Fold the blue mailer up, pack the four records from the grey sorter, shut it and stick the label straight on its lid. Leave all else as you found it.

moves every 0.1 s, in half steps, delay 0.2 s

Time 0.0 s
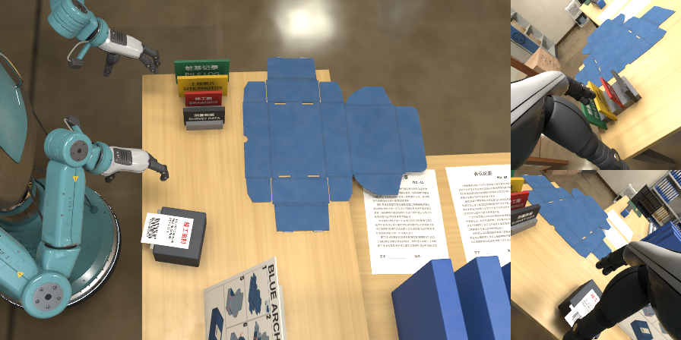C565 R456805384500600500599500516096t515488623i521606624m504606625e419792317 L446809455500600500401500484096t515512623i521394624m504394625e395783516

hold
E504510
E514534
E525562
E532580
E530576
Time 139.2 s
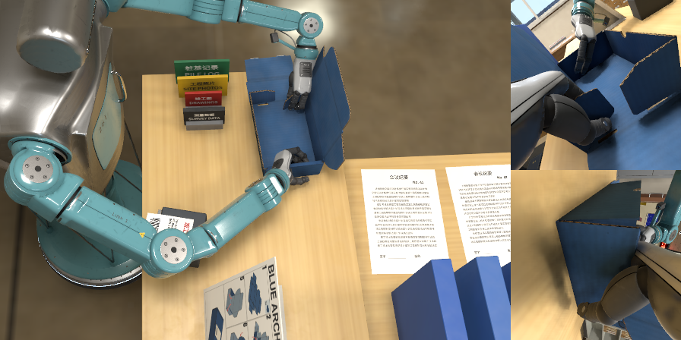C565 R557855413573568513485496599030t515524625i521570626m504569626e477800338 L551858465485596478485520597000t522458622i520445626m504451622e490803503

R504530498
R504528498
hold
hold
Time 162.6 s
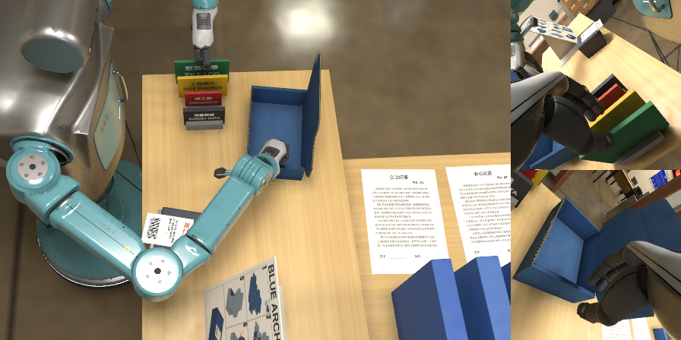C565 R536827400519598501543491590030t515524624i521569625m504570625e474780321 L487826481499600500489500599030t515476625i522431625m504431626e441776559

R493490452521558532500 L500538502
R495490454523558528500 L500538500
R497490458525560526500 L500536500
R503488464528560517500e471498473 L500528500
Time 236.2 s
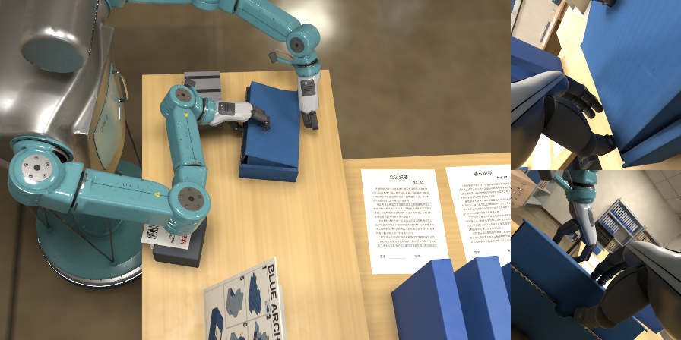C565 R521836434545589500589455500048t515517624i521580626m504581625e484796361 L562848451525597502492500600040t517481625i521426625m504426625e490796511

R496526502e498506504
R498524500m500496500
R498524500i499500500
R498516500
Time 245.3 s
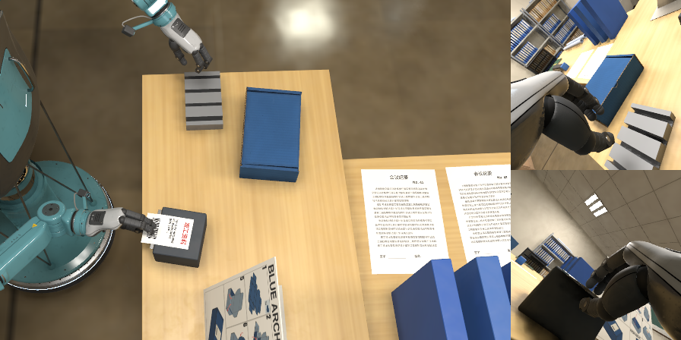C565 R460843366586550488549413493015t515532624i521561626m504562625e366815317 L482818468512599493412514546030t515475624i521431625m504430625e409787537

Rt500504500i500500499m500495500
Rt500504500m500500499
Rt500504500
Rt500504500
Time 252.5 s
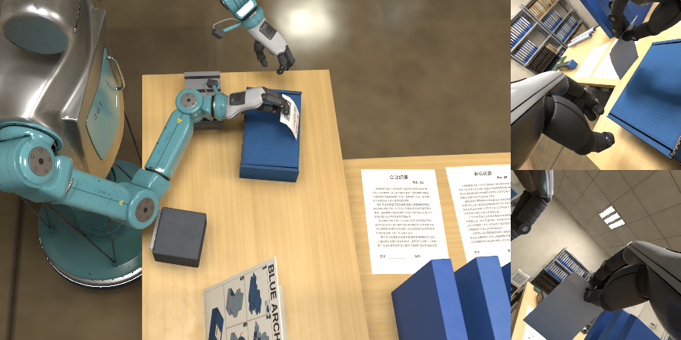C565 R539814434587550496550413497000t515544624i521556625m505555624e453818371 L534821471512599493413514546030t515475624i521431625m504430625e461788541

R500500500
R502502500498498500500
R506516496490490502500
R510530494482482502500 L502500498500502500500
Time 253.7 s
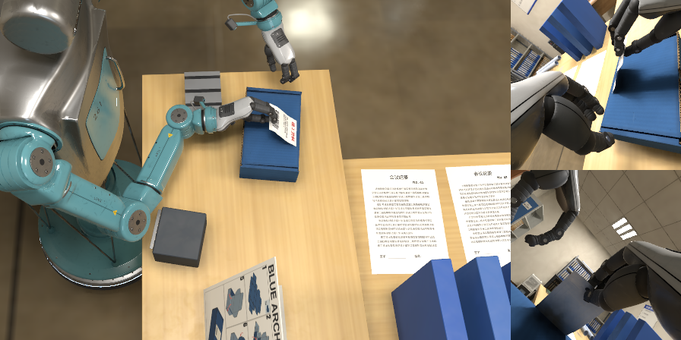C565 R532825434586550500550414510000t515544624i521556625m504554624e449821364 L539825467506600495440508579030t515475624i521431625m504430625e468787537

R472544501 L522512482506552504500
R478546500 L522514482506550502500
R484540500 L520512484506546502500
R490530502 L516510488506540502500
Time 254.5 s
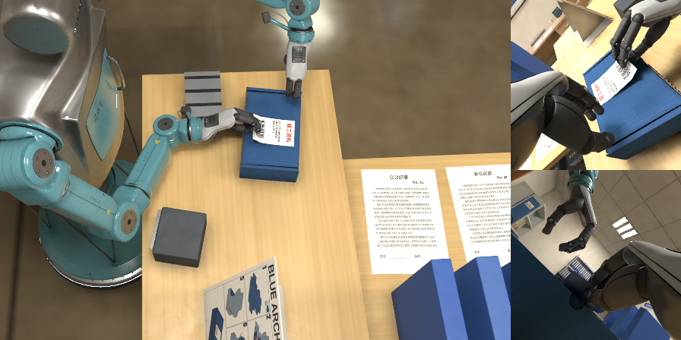C565 R523839435586550500550414510000t515544624i521556625m504554624e443824364 L546829462500600500495500600030t515475624i521431625m504430625e484785517

hold
hold
hold
hold
R498498500
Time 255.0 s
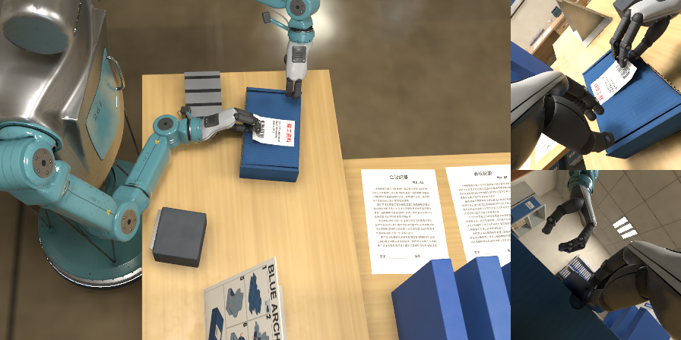C565 R523839435586550500550414510000t515544624i521556625m504554624e443824364 L546829462500600500495500600030t515475624i521431625m504430625e485785517

hold
hold
hold
L497506474
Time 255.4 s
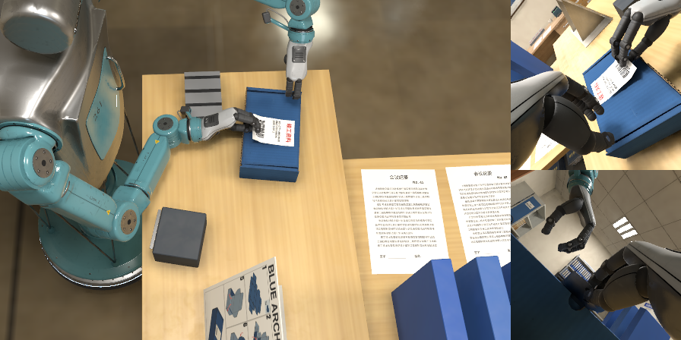C565 R523839435586550500550414510000t515544624i521556625m504554624e443824364 L546829462500600500495500600030t515475624i521431625m504430625e485785517

L497512448
L497514432
Rt500508497m500498499 L499514432
L497514432
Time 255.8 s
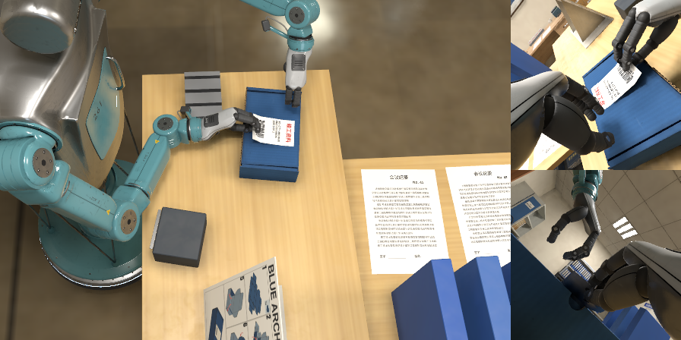C565 R523839435586550500550414510000t515544624i521556625m504554624e443824364 L546831455500600500495500600030t515475624i521431625m504430625e485786514

R500500500 L497516432
L497518436
L497520444
L499524464
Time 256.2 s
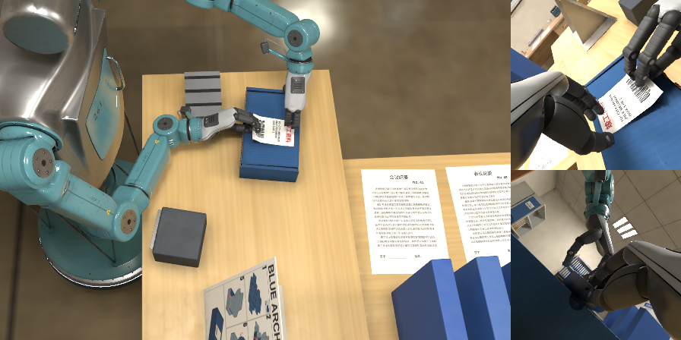C565 R523839435586551500550414510000t515544624i521556625m504555624e443824364 L545834441500600500495500600030t515475624i521431625m504430625e488787505

L500526482
L500526494
L498522498
L498516500
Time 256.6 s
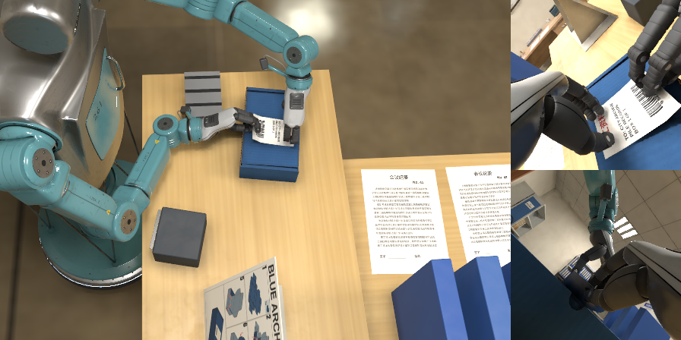C565 R523839435586550500550414510000t515544624i521556625m504555624e443824364 L545839434500600500495500600030t515475624i521431625m504430625e489789498

hold
Li500499500
hold
hold
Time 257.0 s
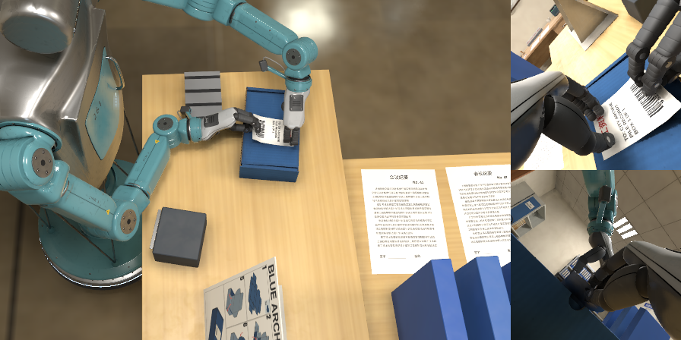C565 R523839435586550500550414510000t515544624i521556625m504555624e443824364 L545840434500600500495500600030t515476624i521432625m504430625e488790497

Rt500504499i500498500m500499500 Lt499499500i500498500
Rt501500500i500499500m500499500
Rt500499500i500501500m500501500 Li500498501
Rt500498500i500502500m500502500
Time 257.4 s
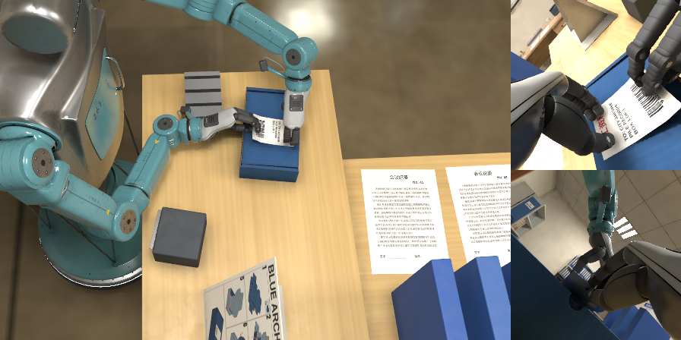C565 R523839435586550500550414510000t515544624i521557625m504555624e443824364 L545840434500600500495500600030t515476624i521431625m504430625e488790497

Rt500498500i500503500m500503500
Rt500497500i500503500m500504500
Rt500488500i500508500m500508500
Rt499485500i500506500m500506501 Lt499498500
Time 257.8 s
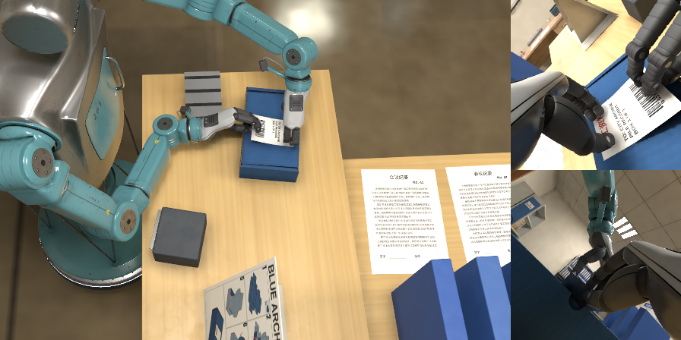C565 R523839435586550500550414510001t516541624i521559625m504557624e443824364 L545840434500600500495500600030t515476624i521432625m504430625e488790497

Rt499485499i500503500
Rt498488500 Li500497500
R496504500t498488500m500501500
R496504500
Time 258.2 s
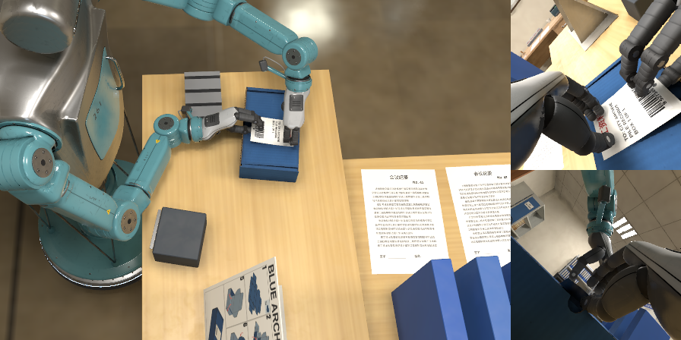C565 R524838435587550500550414510016t516533623i521565625m504564625e443823364 L545840434500600500495500600030t515476625i521431625m504430625e488790497

Rt498489501
R498504498t498489502 Li500498501
R500504498
R500502498498500500500
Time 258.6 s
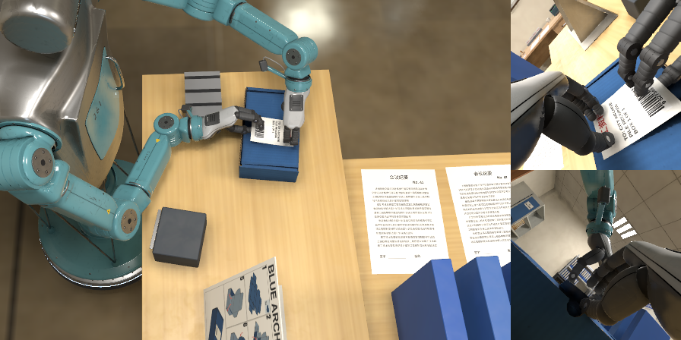C565 R524837435586550500550414510019t515530623i521564625m504564625e443823365 L545840434500600500495500600030t515476624i521430625m504430625e488790497

R494502498
R482500498t499493501
R470500499t498494501
R466498499500500502500t499496501
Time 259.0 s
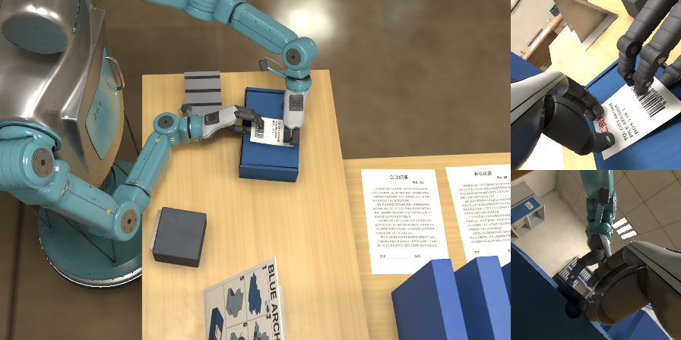C565 R523837435587550500550414511023t515526624i521564625m504564625e443823364 L545840434500600500495500600030t515476625i521431626m504430625e488790497

R470488483502498506500t500498501
R477474456504492514500t501499501e489498434 Li501498500
R485462430506488520500t501502500e492488404
R494458416509486524500t501506499e496476392 Lm499501500
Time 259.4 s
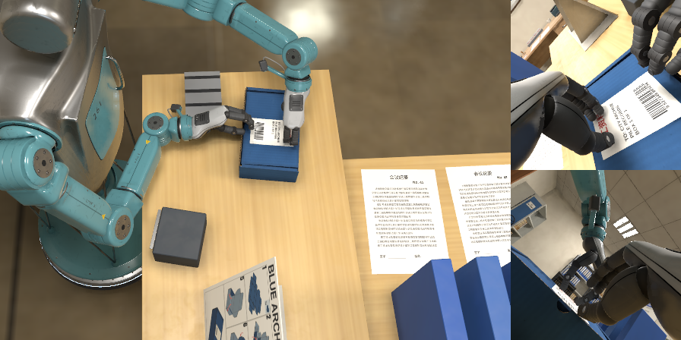C565 R517835433585553501552415510026t514523625i521564625m504564625e440825361 L545840434500600500495500600030t515475624i521430626m504430625e488790497

R504462406511484528500e500464384 Lt499500499i500499500
R514468400511484528500e503448380 Lm499500501
R522472396511484528500t500502500e503430380 Lm500500501
R524474395511482530500e502414382 Lt500499500i500500501
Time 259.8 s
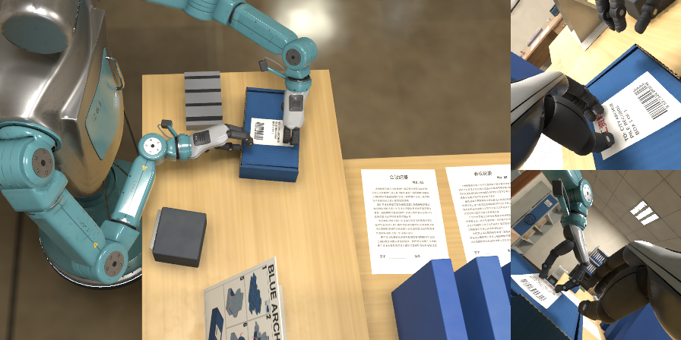C565 R515827415573567514566426512021t515528624i521564625m504564625e439820339 L545840434500600500495500600030t515476624i522430625m504431625e488790497

R520476406509484528500e498412396 Lt500497500i500501500
R518480422508488522500e494420420 Lt501493499i499504499m500502500
R513488448506492516500 L500512504t501489498i499507498m500502499
R507496476 Lt501492499i500505499
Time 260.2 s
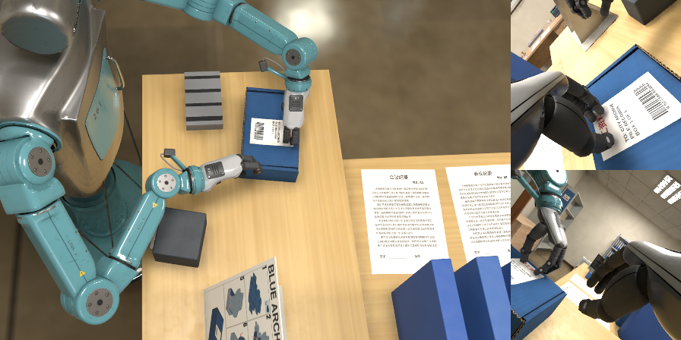C565 R519822395556578526577439516020t515529624i521564625m504564625e439804315 L545840434500600499495501600029t515476624i522431625m504432625e488790498

R502500494 Lt500497500i500501500m500501500
Lt500501501i500498501m500499501
Lt500503501i500497501
Lt500504501i500497501m500498501
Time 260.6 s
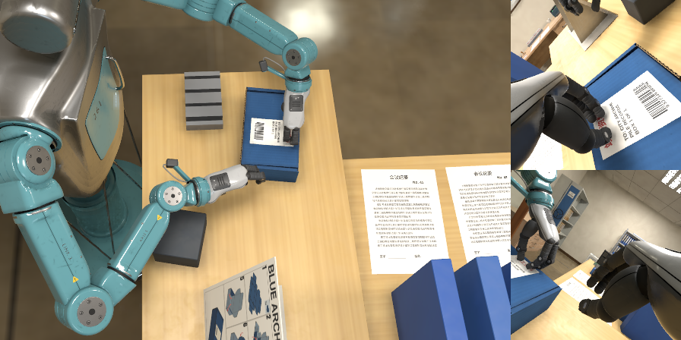C565 R520821390552581529580443517020t515529624i521564625m504564625e439796309 L545840434500600500495500600018t516468623i521436624m504433624e488790497

Lt500505501i500496501
R502504502
Lt499506501
hold
Li500496501
hold
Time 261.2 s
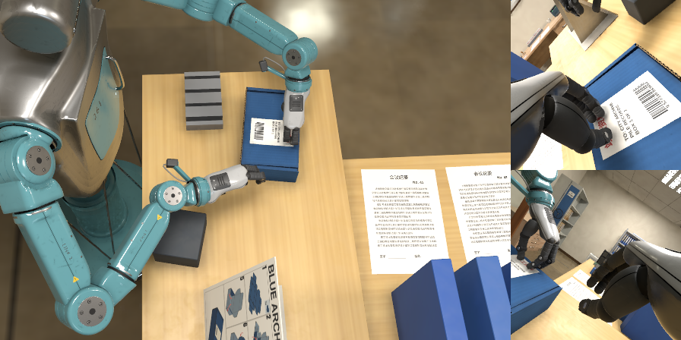C565 R520821391552581529580443517020t515529624i521564625m504564625e439797309 L545840434500600500495500600020t516470623i521435624m504433624e488790497

hold
L498494502
L492482504
R502500500 L464480503e491502542
L436494505t500502500i500499500m500499500
L448516505i500499500
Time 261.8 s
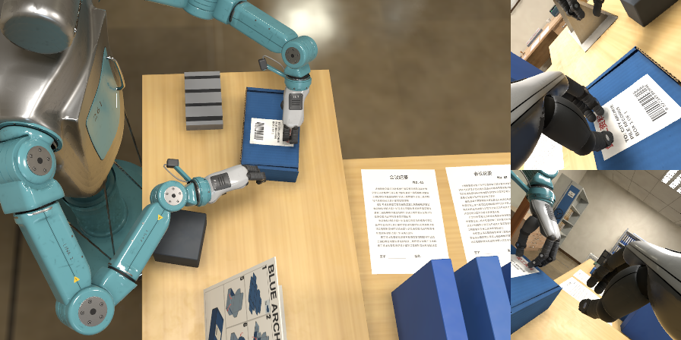C565 R520822391552581529580443517020t515529624i521564625m504564625e439797309 L544838434500600500495500600027t515474624i521432625m504432625e488790499

L480528502
L498522498
L500506498
L500494500t500500501
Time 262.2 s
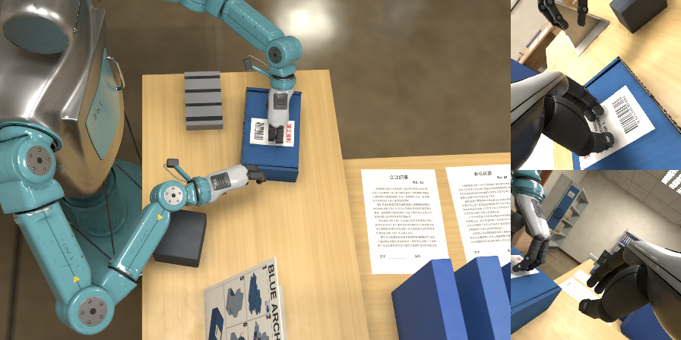C565 R520821391552581529580443517020t515529624i521564625m504564625e439797309 L536840435500600500495500600029t515476624i521432625m504431625e485793506

L494480502i500498501m501499501
L464480503
L434492505
L446516505
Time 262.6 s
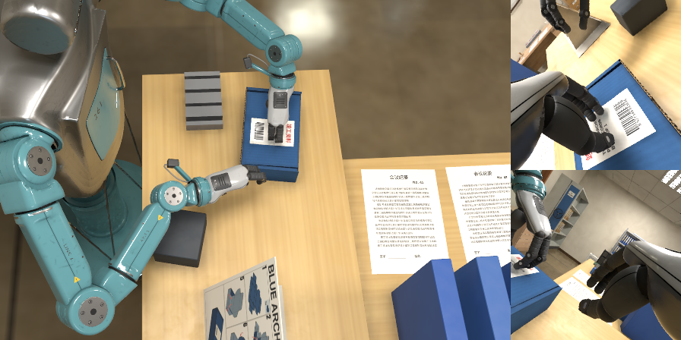C565 R521822390552581529580443517020t515529624i521564625m504564625e439797309 L535838435500600500495500600030t515476625i521431626m504431625e485792507

L478528502m499500500
L498522498
hold
L500508500t500499499i500500499
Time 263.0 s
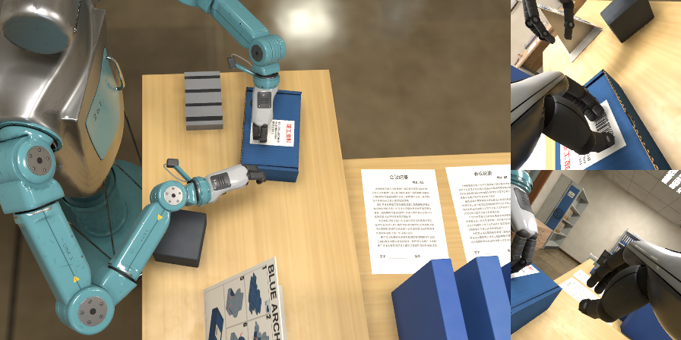C565 R520821391552581529580443517020t515529624i521564625m504564625e439797309 L526840435500600500495500600030t515476625i521431626m504431625e480795513

hold
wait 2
Lt501498500
L500494502m501499501
L500472504
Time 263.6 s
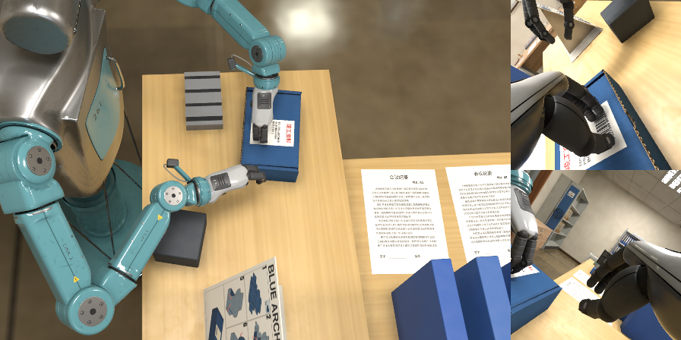C565 R520821391552581529580443517020t515529624i521564625m504564625e439797309 L526841435500600500495500600031t515477624i521431625m504431625e480795512

L504454520498490500500t500499500
L507452552496474498500
L508460584494460496500t500501500
L510468602492452496500m499501499e446478595
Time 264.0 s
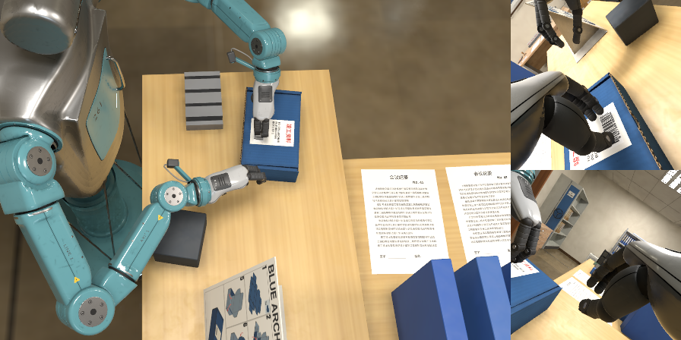C565 R520821390552581529580443517020t515529624i521564625m504564625e439797309 L526834438500600499490501599029t516475624i521431625m505430626e481794515

L510472608492448496500e438472595
L510474608492448496500
L510476608492448496500
L510476608492448498500
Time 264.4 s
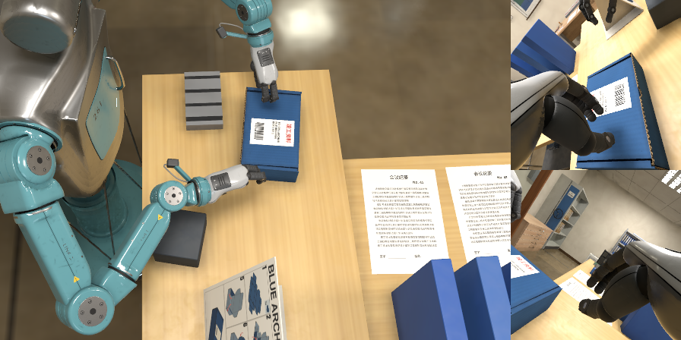C565 R520821391552581529580443517020t515529624i521564625m504564625e439797309 L528827459505600495456507590030t515476624i521431625m504431625e470789533

L510478600492452498500
L508482584494460496500
L505488556496472498500
L503494524
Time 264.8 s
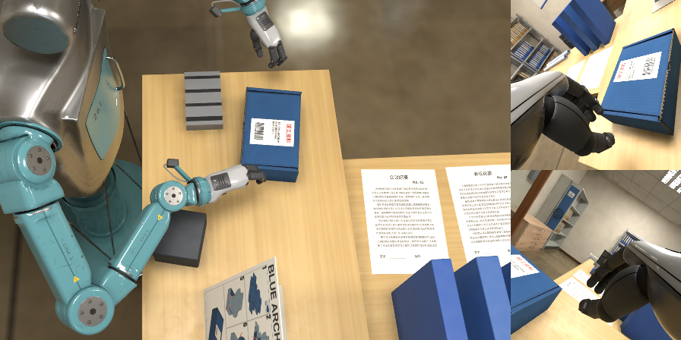C565 R520821391552581529580443517020t515529624i521564625m504564625e439797309 L530822480509599491428513568030t515476624i521431625m504431625e456782548

hold
L500500500
hold
hold
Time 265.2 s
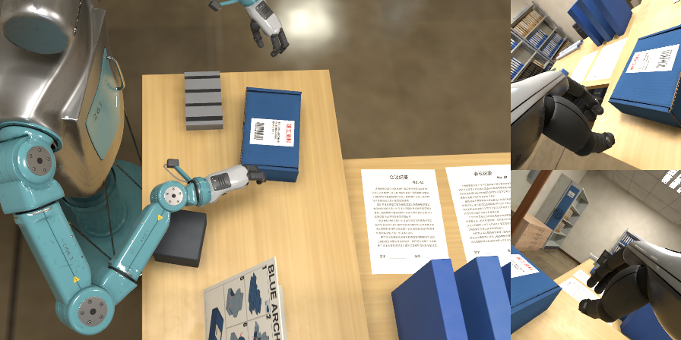C565 R520821390552581529580443517020t515529624i521564625m504564625e439797309 L531821485511599491422514561030t515476624i521431625m504431625e452778551

hold
hold
hold
hold
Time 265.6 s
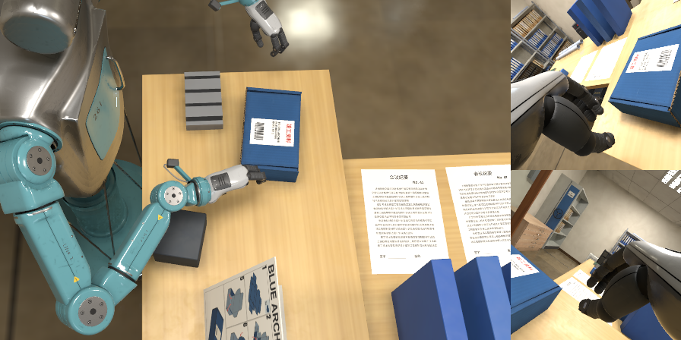C565 R520821391552581529580443517020t515529624i521564625m504564625e439797309 L530821485511599491422514561030t515476624i521431625m504431625e452778551

hold
hold
hold
hold
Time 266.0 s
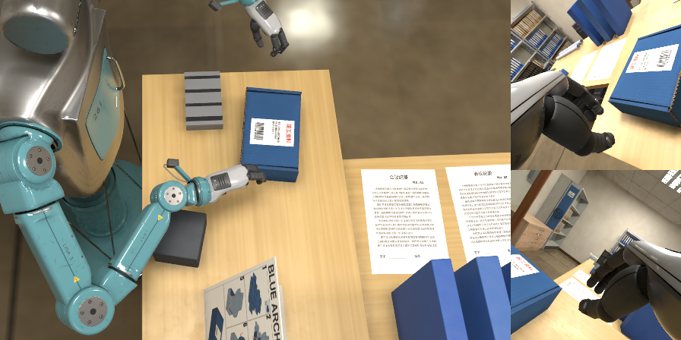C565 R520821391552581529580443517020t515529624i521564625m504564625e439797309 L530821485511599491422514561030t515476624i521431625m504431625e452778551

done
